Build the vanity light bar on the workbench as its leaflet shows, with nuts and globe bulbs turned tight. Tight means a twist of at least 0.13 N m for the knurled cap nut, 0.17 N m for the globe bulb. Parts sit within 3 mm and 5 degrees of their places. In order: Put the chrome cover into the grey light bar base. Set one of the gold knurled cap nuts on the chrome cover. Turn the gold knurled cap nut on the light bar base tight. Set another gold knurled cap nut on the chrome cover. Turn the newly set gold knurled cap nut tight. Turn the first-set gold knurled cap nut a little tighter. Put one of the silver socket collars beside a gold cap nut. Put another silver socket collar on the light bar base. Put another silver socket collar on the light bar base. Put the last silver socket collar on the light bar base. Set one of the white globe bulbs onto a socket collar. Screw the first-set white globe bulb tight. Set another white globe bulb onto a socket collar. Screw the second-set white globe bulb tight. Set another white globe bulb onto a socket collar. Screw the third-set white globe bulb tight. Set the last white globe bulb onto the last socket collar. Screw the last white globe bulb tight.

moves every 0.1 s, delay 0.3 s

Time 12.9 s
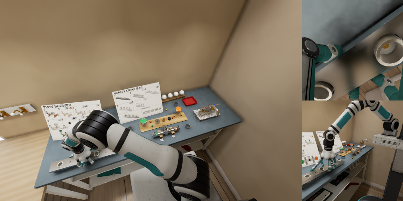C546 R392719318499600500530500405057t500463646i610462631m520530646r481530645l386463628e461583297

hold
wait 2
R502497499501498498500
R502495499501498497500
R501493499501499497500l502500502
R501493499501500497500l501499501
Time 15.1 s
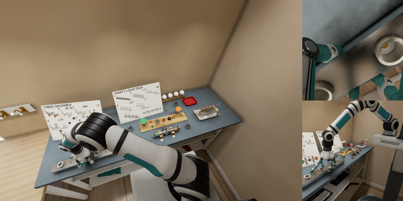C546 R393719318504600501530500405057t500463646i610462631m520530646r481530645l387464629e461585296

R502503500l503492501
R501503500l502492499
R501504499l499494497
R501502499l501502501
R501498499l501505503
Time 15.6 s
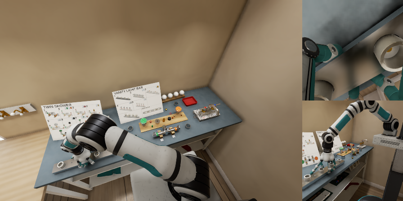C546 R393722318504600501530500405057t500462646i610462631m520530645r481530645l389460630e460587296

hold
hold
hold
Rl501503501
Rl501505502
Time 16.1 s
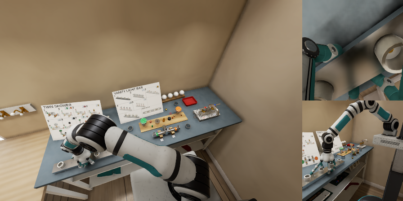C546 R392723318504600501530500405057t500462646i610462631m520530645r481530645l389461630e460588296

Rt500514495m496488496r504489496l500503501
R502499499500500500500t500501500m499499500r500499500l501500501
Rt500499500m500501500r499500500l501499501
Rr499500500l500499500
Rt500500499m501500500r499500500
R501499500m501500500r499500500
Rt500496500m503503500r497503500
Rt500491500i501501499m508508500r492508500l499501500
Rt500491501i502501499m508508501r491508501l499502500
Rt500496501m505505501r494505501
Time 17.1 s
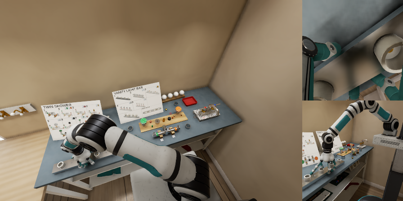C546 R392723318504600501530500405062t500459646i610462631m521532646r480532646l389461630e460588296

Ri504500496l498502499
Ri503500497
Ri503499497l498502499
R502498499i504499496l498501498
R502497499i504499496
R501496499
R501494499
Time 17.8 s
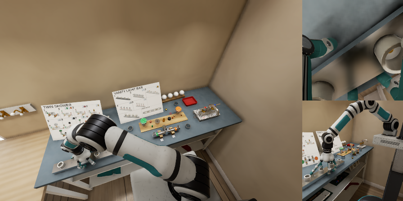C546 R392723318504600501530500405081t500452647i609464632m528540647r471540647l387463629e460588296

R501489499
R502484499
R502481499
R501483500l497498496
R501491500
